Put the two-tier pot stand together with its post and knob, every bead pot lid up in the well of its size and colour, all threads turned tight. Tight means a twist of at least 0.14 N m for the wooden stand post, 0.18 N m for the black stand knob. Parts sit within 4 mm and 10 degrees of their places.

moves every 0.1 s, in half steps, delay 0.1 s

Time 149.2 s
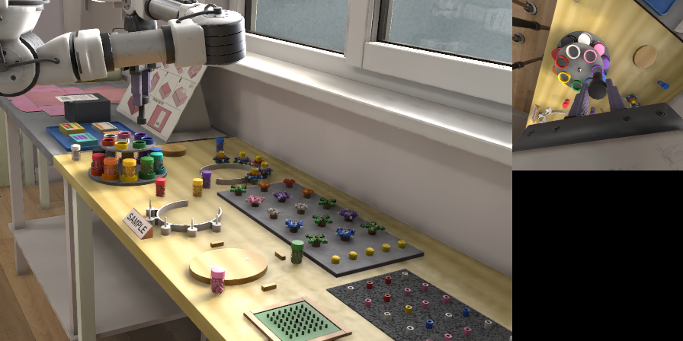C518 R433583616500600500523500597030e485534541

R480520468499486502500e504512485
R492524488
R498522499
R500514500
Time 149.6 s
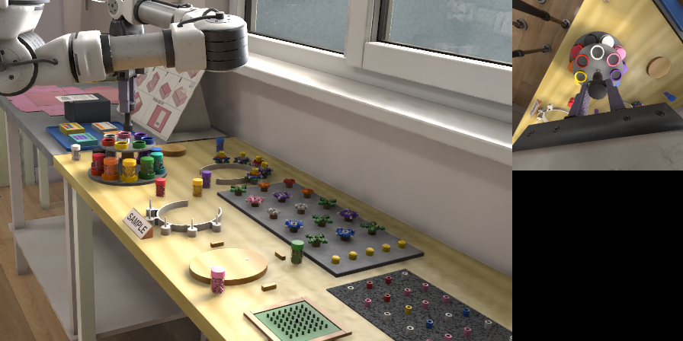C518 R429587610499600499514501599030e485537540

R500508500
hold
hold
hold
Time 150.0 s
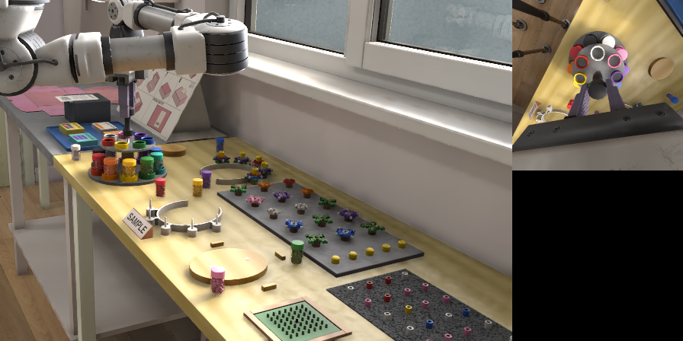C518 R429588610499600499514501599030e485537540

hold
R500504503
R499510504
R500512503
R500512500
R500512500
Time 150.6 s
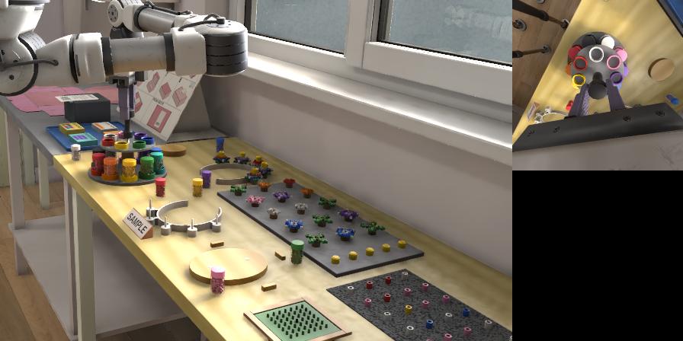C518 R429590610499600499514501599030e485539540

R500510500
R500508500
hold
hold
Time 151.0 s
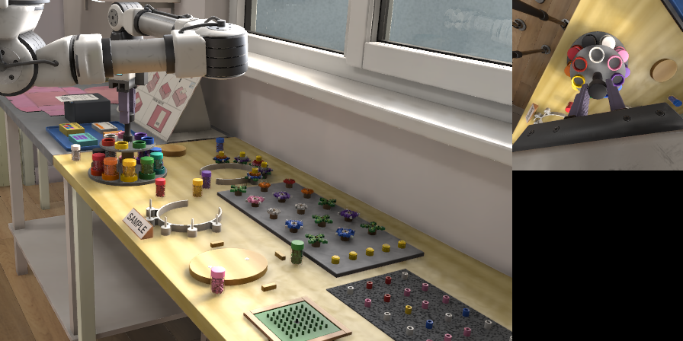C518 R429592610499600500514501599030e486539540

R502502501500516500500
R502502501500536500500
R502502501500568500500e497486500
R502502501500594500500
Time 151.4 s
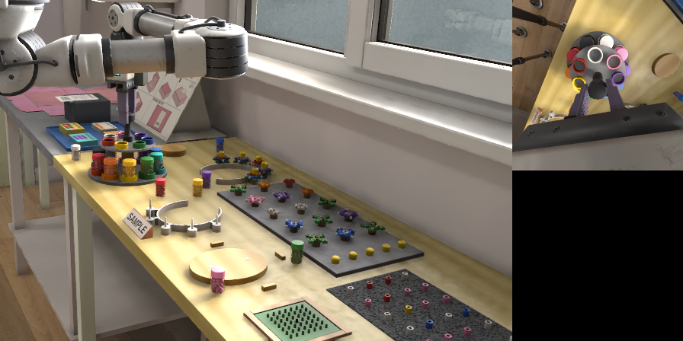C518 R429592610499600499532501595030e485538540

R502502501500608500500e497478497
R502502501500610500500
R502502501500612500500e497476497
R502502501499612502500
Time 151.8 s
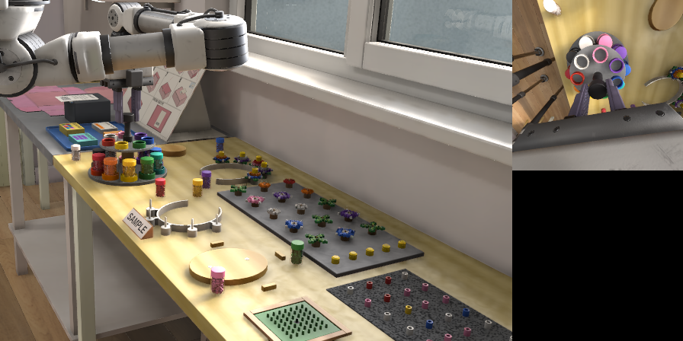C518 R429592610499600500589501546030e485534539

R500502500499610502500e494476501
R499502502499610502500
R499502502499612502500e494474501
R500502500499610502500
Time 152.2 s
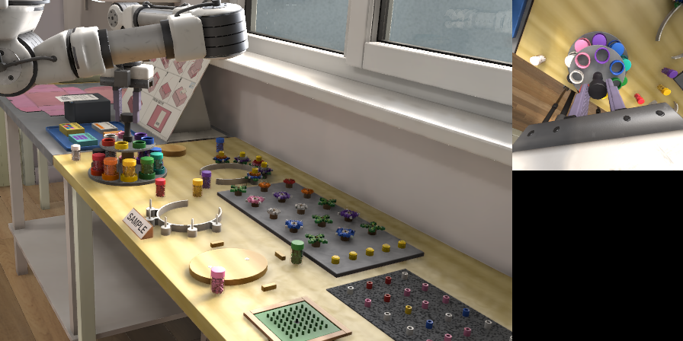C518 R429592610499600499591501459030e484528539

R500502500499610502500e493474499
R499502502500610500500
R499502502500610500500e493466497
R499502502500610500500
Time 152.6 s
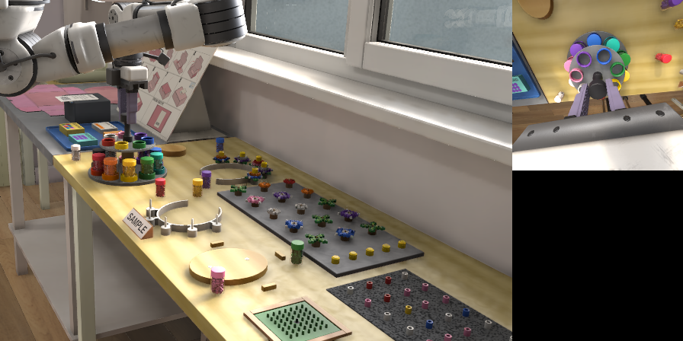C518 R429592610499600499543500410030e483522538

R499502502500610500500
R499502502500606500500e490470500
R499502502500590500500
R499502502500570500500
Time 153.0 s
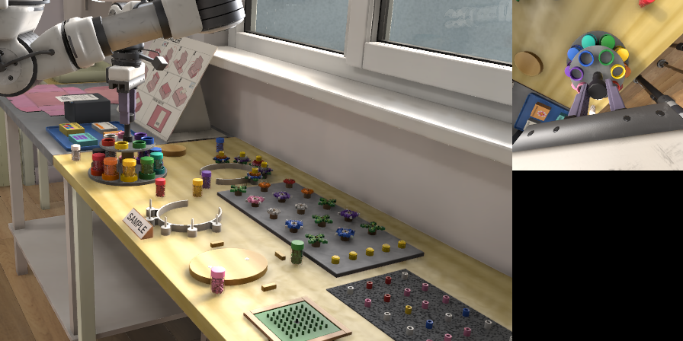C518 R429592610499600500461499408030e481516538

R500502503500542500500
hold
hold
hold
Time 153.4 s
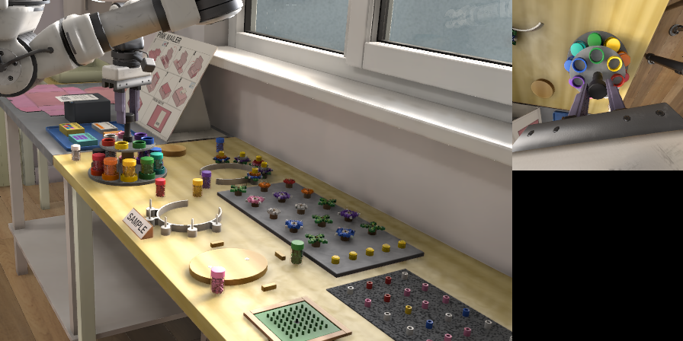C518 R429592610499600500444499417030e480515538

R500502503499500502510
hold
R499502502500498500500
hold
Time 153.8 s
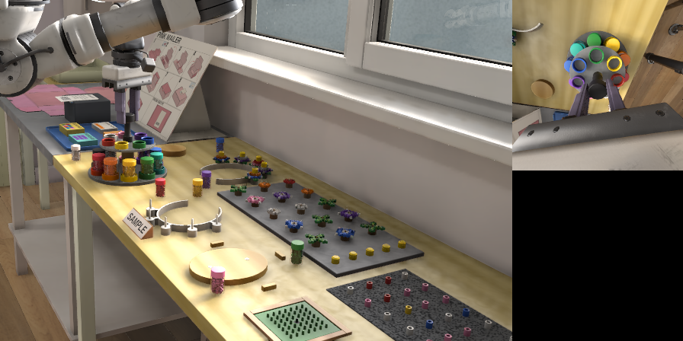C518 R429592610499600500444499417037e480515538

hold
hold
R500498500500490500500e500496500
R500498500500476500500
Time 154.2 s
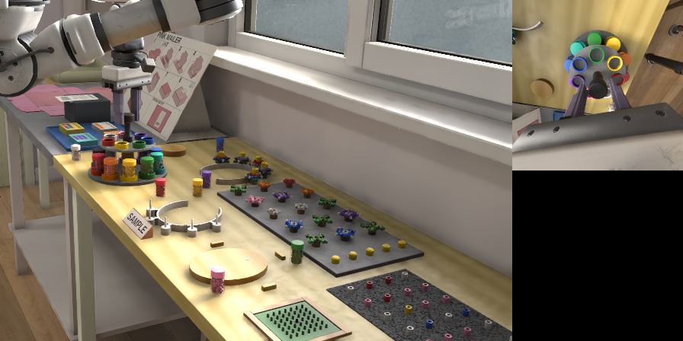C518 R429592610499600500448499414040e480515538

R500498500500450500500
R500500500500416500500e508526499
R500500500502394501500
R500500500500388500500e510530500
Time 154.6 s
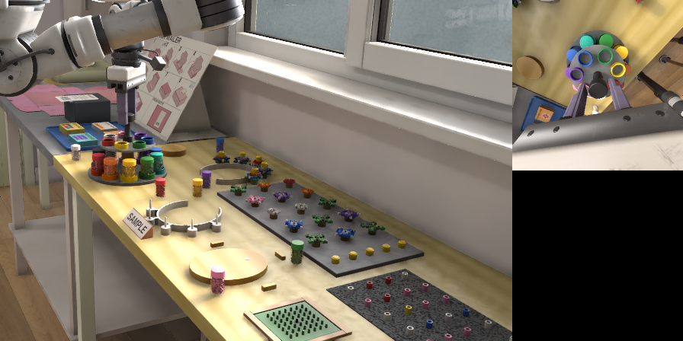C518 R429592610499600500498500400040e482520538

R500500500500386500500
R499500502500386500500
R500500500500386500500e506530505
R500502500500386500500
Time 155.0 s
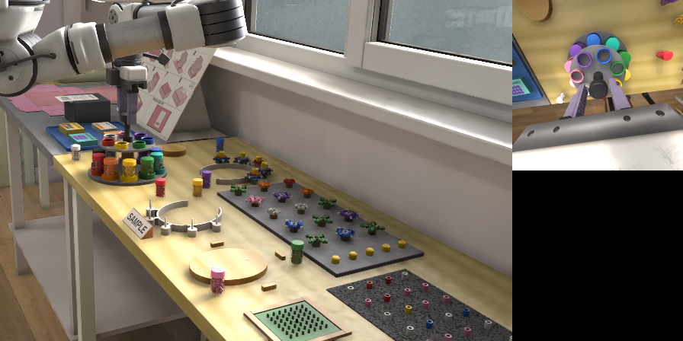C518 R429592610499600499573500431040e484527539

R500500500502386501500e504526501
R500500500502386501500
R500500500500386500500e504520501
R500500500500386500500
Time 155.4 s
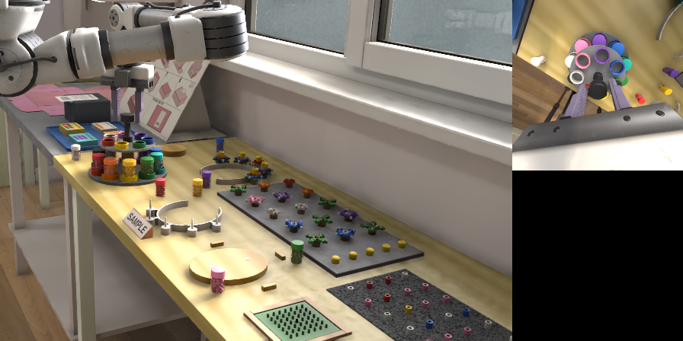C518 R429592610498600499600502508040e485532539

R500500500500386500500
R500500500502386501500e502524504
R500500500503388500500
R500500500501388498500e503514500
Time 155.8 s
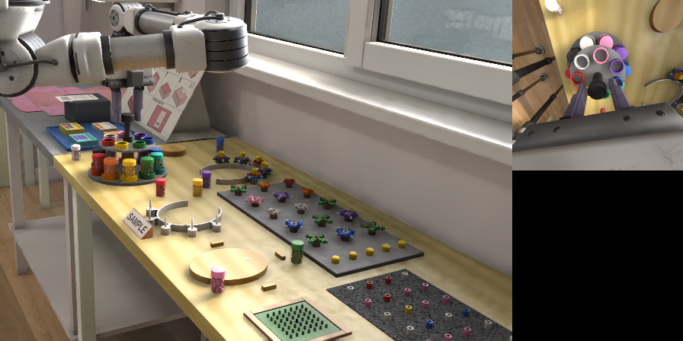C518 R429592610498600500562501579040e485537539

R500502500500386500500
R500500500500386500500
R500500500502386501500e500518503
R500500500502386501500
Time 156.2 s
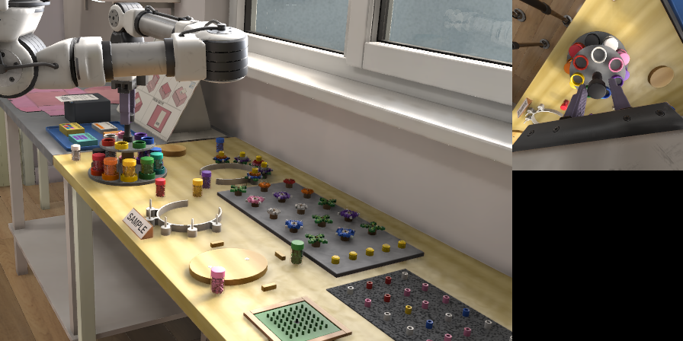C518 R429592610498600499483500599040e486542540

R500500500501386498500
R500502500501386498500e500514503
R500500500500386500500
R500500500500388500500
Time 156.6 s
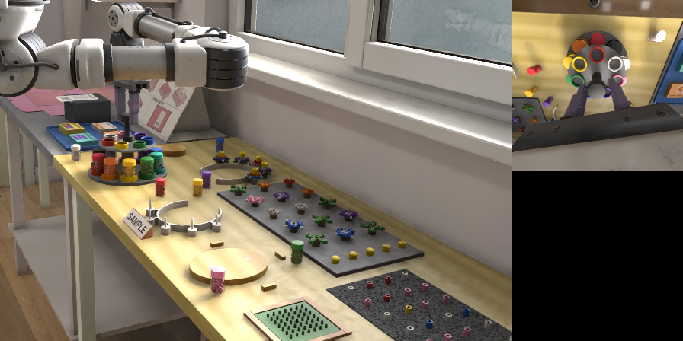C518 R429592610499600499416500554040e486545541

R500500500502386501500e500512500
R500500500502386501500
R500500500500396500500
R500500500500414500500
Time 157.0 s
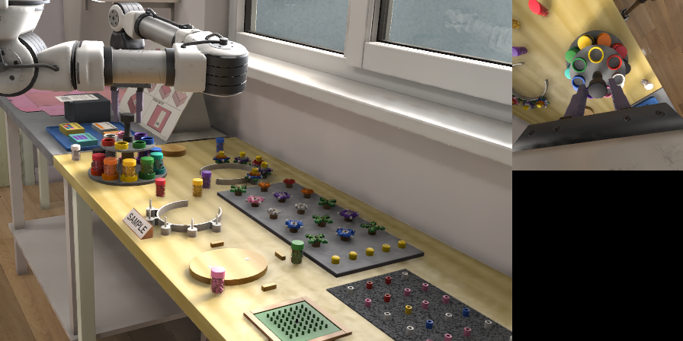C518 R429592610499600499403499477040e485548541

R500500500500442500500
R500500500500474500500
hold
R500500500500500500500
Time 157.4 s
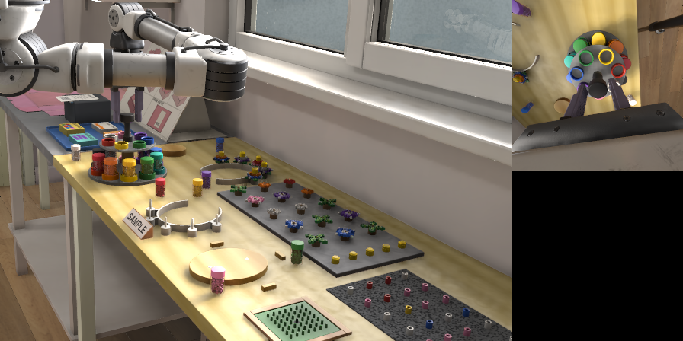C518 R429592610499600499412499452040e485550542

R500500500500500500479
hold
hold
hold
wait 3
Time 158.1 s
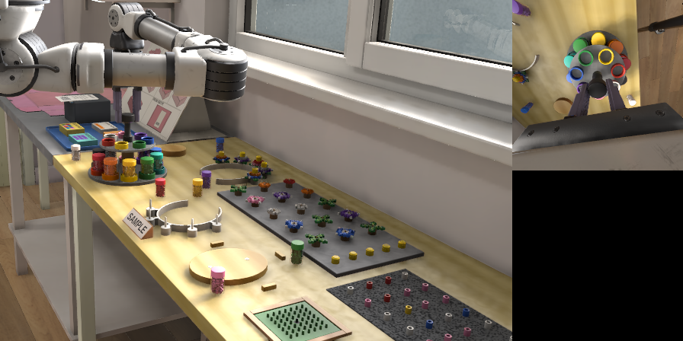C518 R429592610499600499412498452030e485550542

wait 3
R500502500500516500500e502490494
R500502500500538500500
R500504500500570500500
R500504500500596500500e501490498
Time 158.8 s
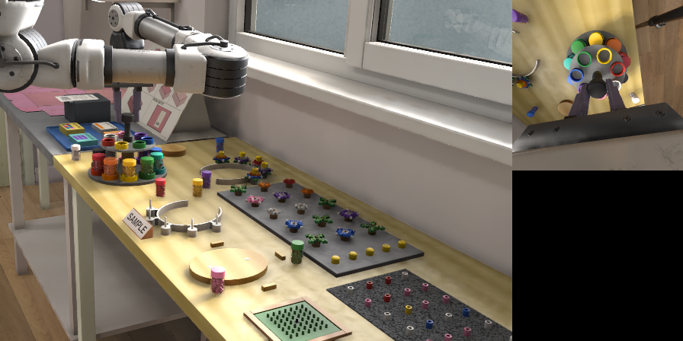C518 R429592610499600499405499470030e485548541

R500504500500610500500
R500502500500614500500
R500502500499614502500e500488497
R500502500499614502500
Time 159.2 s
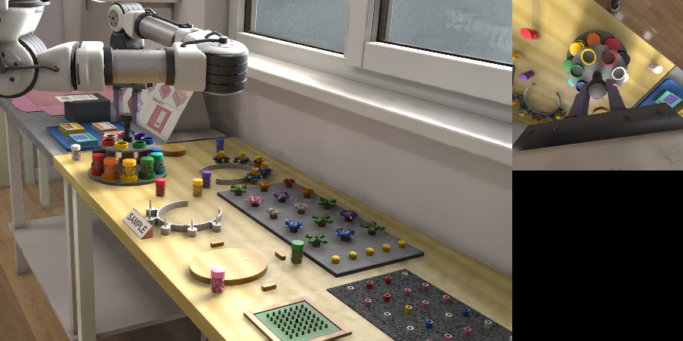C518 R429592610499600500411499547030e486545541

R498502499500614500500e500484497
R497502500498614499500e500478500
R499502502499614502500
R497502500499614502500e500482497
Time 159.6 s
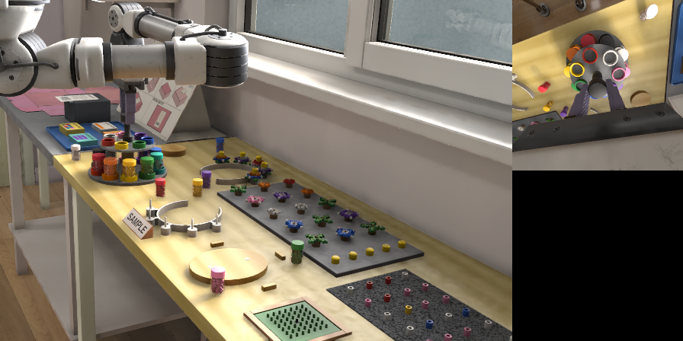C518 R429592610499600500475500597030e486542540

R497502500499614502500
R497502503499614502500
R497502503499614502500e496482505
R497502503499614502500
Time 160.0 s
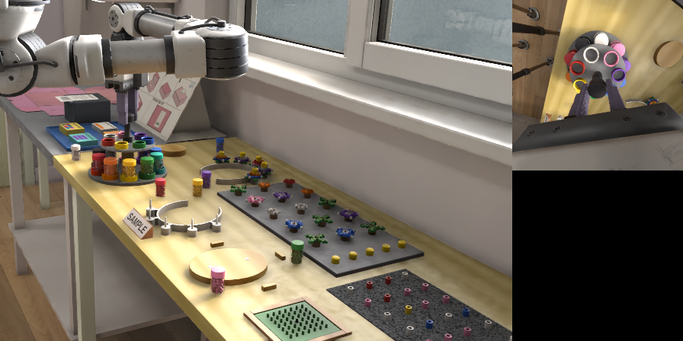C518 R429592610499600500555500584030e485538539

R497502503499614502500e497476500
R497502503499614502500
R499502504499614502500e497478500
R499502504500612503500
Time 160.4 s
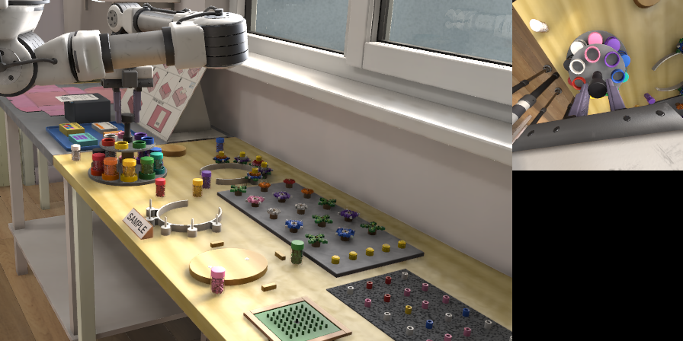C518 R429592610500600499599500516030e485533539

R499502504502612501500e495472496
R499502504502614501500
R501502506502614501500
R501502506502614501500e494474498
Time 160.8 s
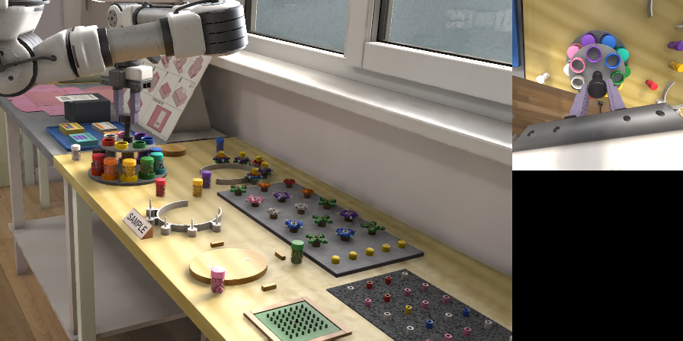C518 R429592610499600499579500438030e484528539

R502502504500614500500
R502502504500614500500e493468497
R502502504500614500500
R503502503500612500500
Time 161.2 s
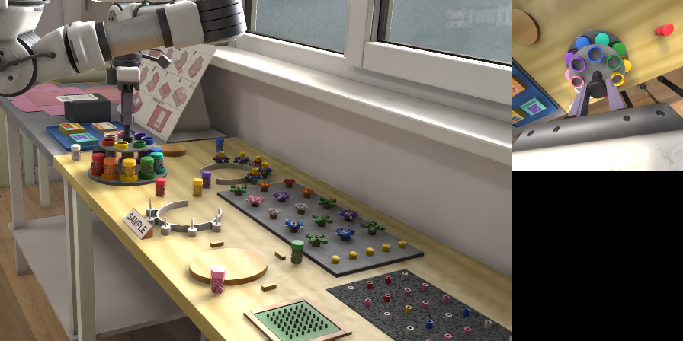C518 R429592610498600499497499400030e482521538

R503502503501596498500e490470500
R502500501498574499500
R502500501498542499500
hold
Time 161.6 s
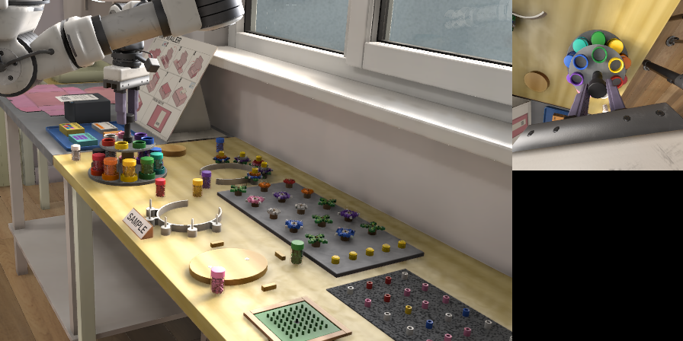C518 R429592610498600500446499416030e481517538

R502500501500502500500
hold
R502500501500500500510
hold
hold
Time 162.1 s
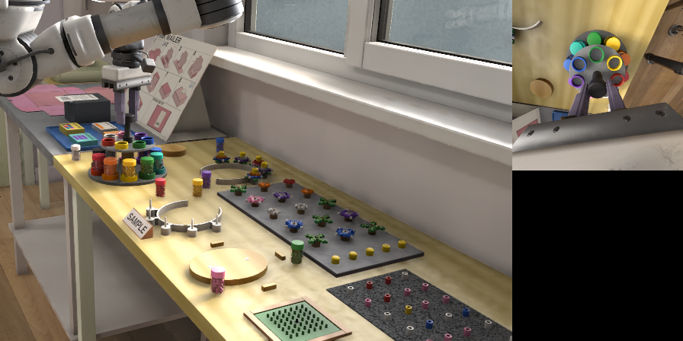C518 R429592610498600500445499417034e481517538

hold
hold
hold
R500500500500496500500
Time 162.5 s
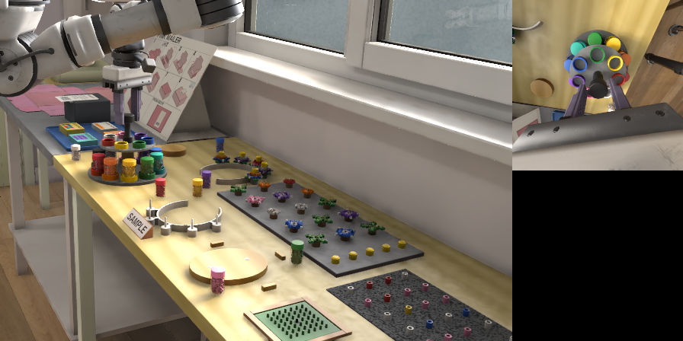C518 R429592610498600500445499417040e481517538

R500500500500484500500
R500500500500464500500
R500500500500432500500e505518504
R500500500500404500500
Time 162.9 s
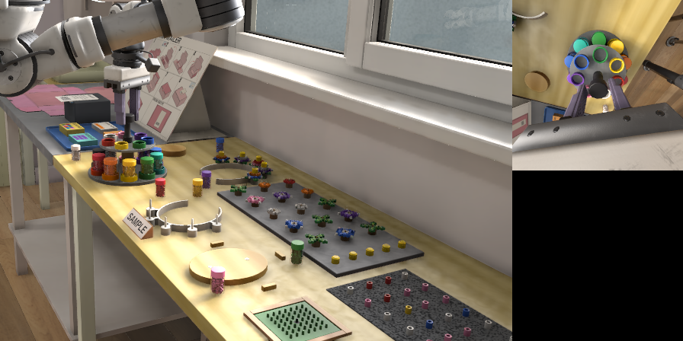C518 R429592610499600499470499405040e482519538

R500500500500390500500e509528502
R500500500500386500500
R500500500502386501500e507528501
R500500500502386501500
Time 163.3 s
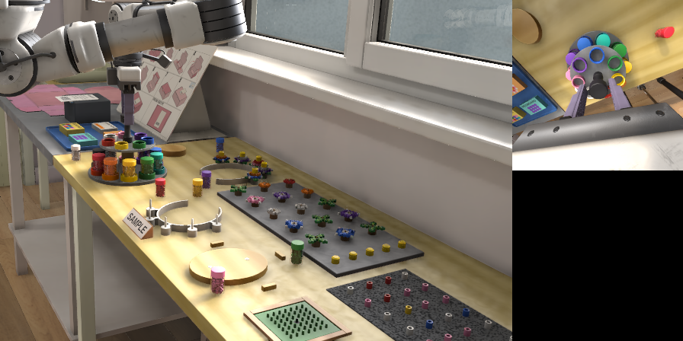C518 R429592610498600499557501418040e484526539

R500500500500386500500
R500502500500386500500e505526504
R500502500502388501500
R498500499503388500500e503522500
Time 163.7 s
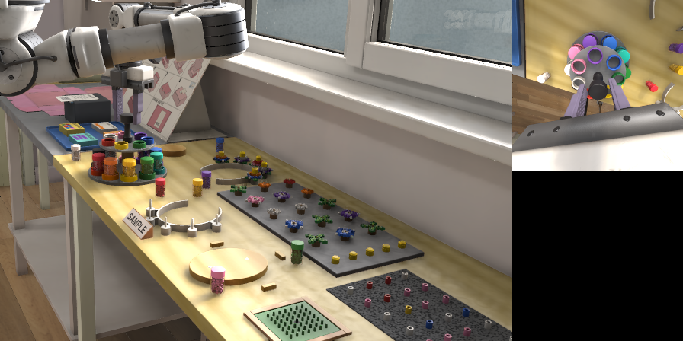C518 R429592610498600499597502477040e485532539

R498500499501386498500
R500500500500386500500e502518504
R502500501500386500500
R500500500500386500500
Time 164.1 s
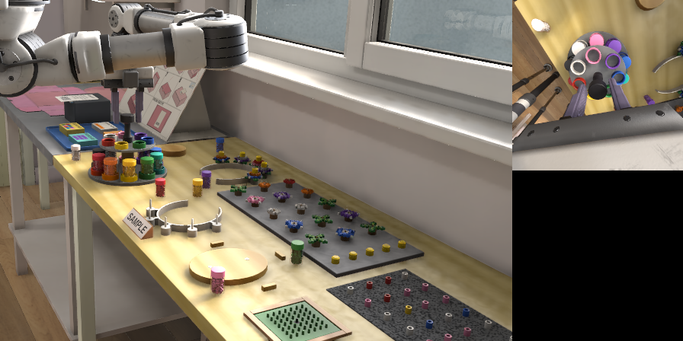C518 R429592610499600499583502556040e485536539

R500500500500386500500e502520504
R500500500502388501500
R500500500502388501500e500518503
R500500500501386498500
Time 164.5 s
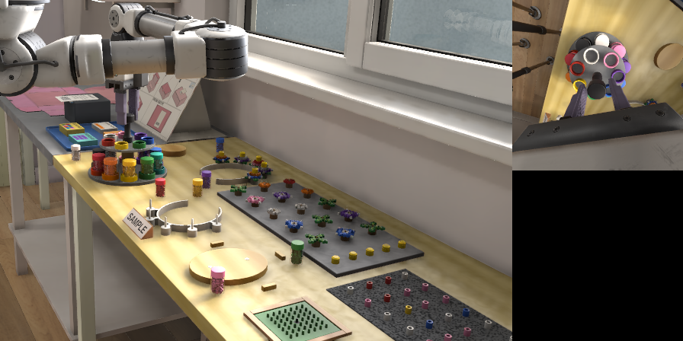C518 R429592610498600499515501599040e486541540

R500500500501386498500
R500500500502386501500e500516500
R500500500502386501500
R500500500500386500500
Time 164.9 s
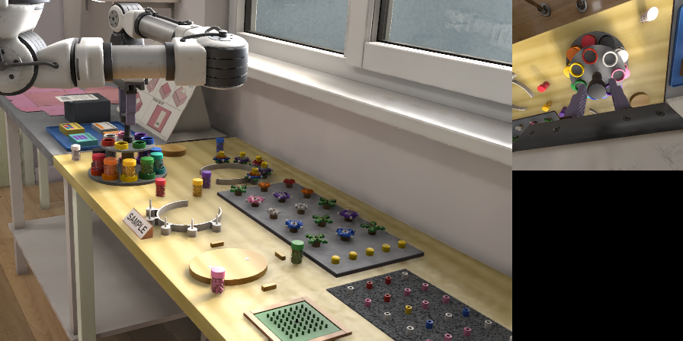C518 R429592610498600500436499577040e486545540

R500500500500386500500e498510506
R500500500502388501500
R500500500502388501500
R500500500503390500500e499512502
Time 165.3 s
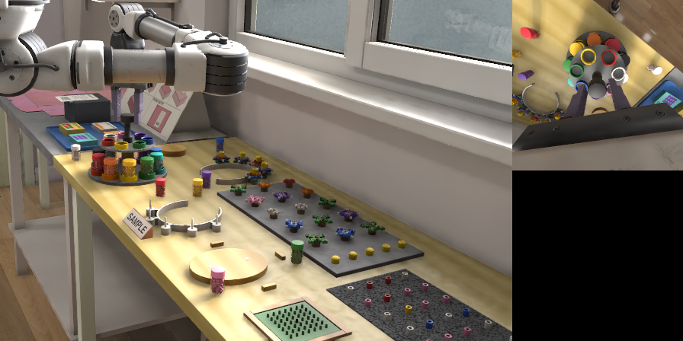C518 R429592610498600499400498506040e486548541

R500500500501404498500
R500500500500426500500
R500500500500458500500
R500500500500484500500
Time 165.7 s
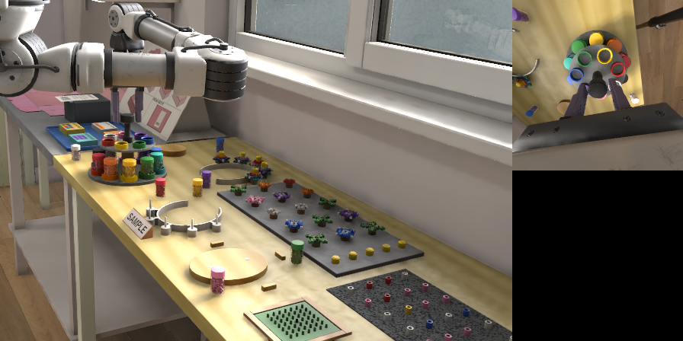C518 R429592610499600499412499453040e485550541

hold
R500500500500500500479
hold
hold
hold
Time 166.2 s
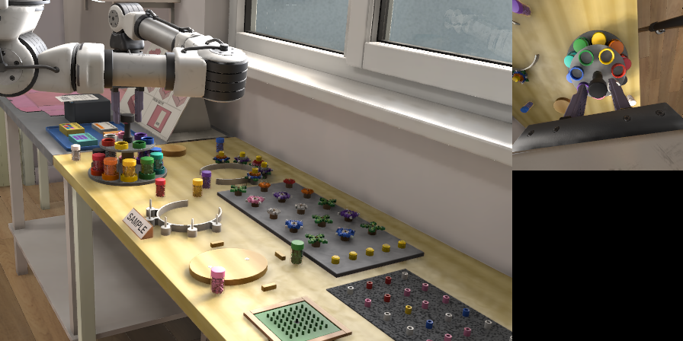C518 R429592610499600499412499452037e485550541

hold
hold
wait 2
R500502500500518500500
R500504500500538500500e501492496
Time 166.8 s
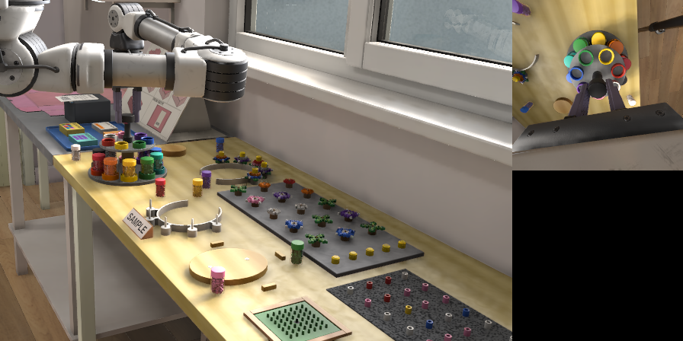C518 R429592610499600499412499453030e485550541

R500504500500570500500
R500504500500596500500e501488498
R500504500497610500500
R500504500499614502500e501488498
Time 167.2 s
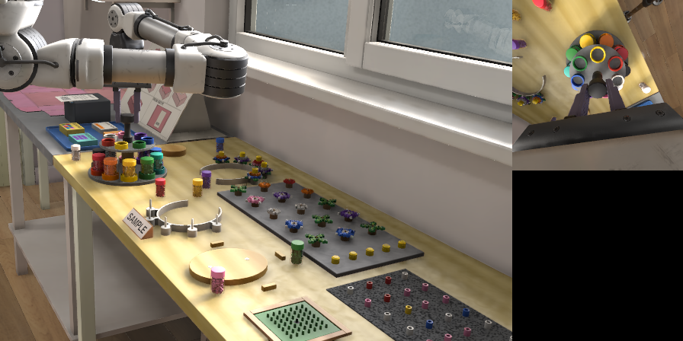C518 R429592610499600499401499517030e486547541

R500504500500614500500
R500504500500614500500e500488497
R499504502499614502500
R499504502499614502500e500482497
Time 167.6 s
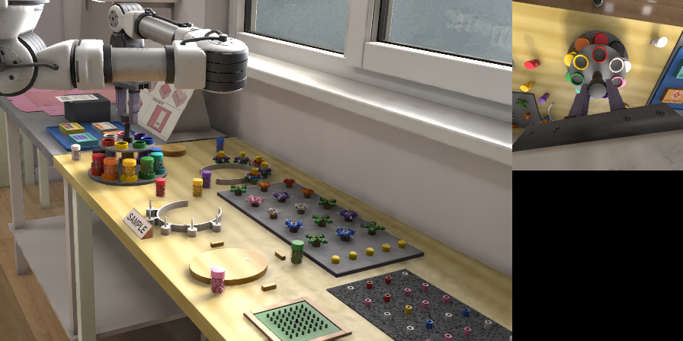C518 R429592610499600500438500578030e486545540

R499504502499614502500
R499504502498614499500
R499504502498614499500e500480500
R499504502499616502500
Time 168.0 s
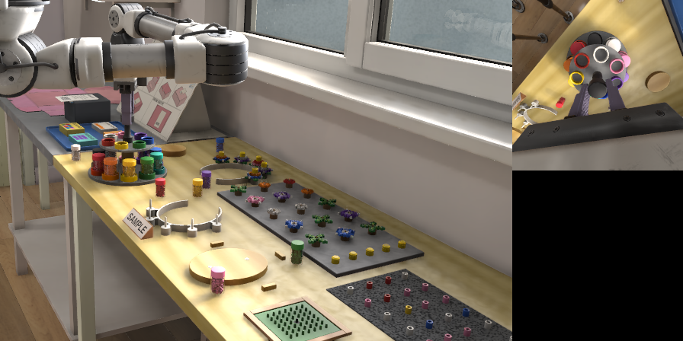C518 R429592610499600500516500599030e486541540

R497504503499616502500e500478497
R497504503499614502500
R497502503499614502500
R497502503499614502500e498478499
